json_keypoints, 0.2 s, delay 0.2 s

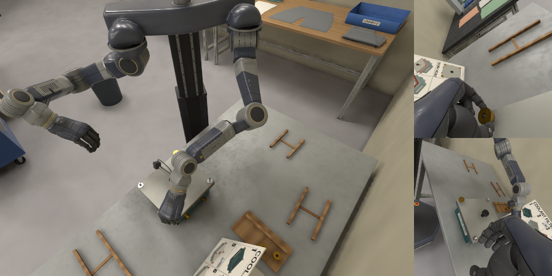R 267 -436 322, 0 -1 -100, 26 97 -1, 40, tips 15 19 124, 21 74 126, 4 74 125, -13 75 122, -28 76 109. L 529 -191 127, 0 0 -100, -76 65 0, 12, tips 16 -28 124, 15 -66 125, 6 -44 70, -10 -41 62, -22 -41 55. Base. Camera 855 -88 916, -64 10 -76, 22 97 -5
{"right": {"points": [266.7, -435.1, 441.6, 258.7, -464.6, 321.8, 274.4, -407.0, 321.4], "thumb": [15.0, 19.2, 124.4], "index": [21.3, 74.2, 125.6], "middle": [4.3, 73.6, 125.4], "ring": [-13.0, 74.7, 122.0], "little": [-27.6, 76.1, 109.3]}, "left": {"points": [528.4, -190.6, 246.6, 516.3, -180.0, 126.6, 540.8, -201.1, 126.6], "thumb": [15.6, -27.9, 123.8], "index": [15.3, -66.1, 125.1], "middle": [6.4, -44.3, 69.6], "ring": [-9.7, -41.2, 61.8], "little": [-22.0, -40.6, 55.5]}, "base": [0.0, 0.0, 0.000]}

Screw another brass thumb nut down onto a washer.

{"right": {"points": [266.7, -435.1, 441.6, 258.7, -464.6, 321.8, 274.4, -406.9, 321.4], "thumb": [15.2, 19.0, 124.4], "index": [21.3, 73.7, 125.6], "middle": [4.3, 73.5, 125.3], "little": [-28.0, 76.6, 109.3]}, "left": {"points": [528.6, -190.7, 246.6, 521.1, -184.1, 126.6, 536.3, -197.2, 126.6], "thumb": [9.5, -41.5, 121.3], "index": [21.3, -53.0, 122.1], "middle": [6.3, -44.4, 68.9], "ring": [-9.7, -41.1, 61.2], "little": [-21.8, -40.6, 55.6]}, "base": [-0.1, 0.0, 0.000]}
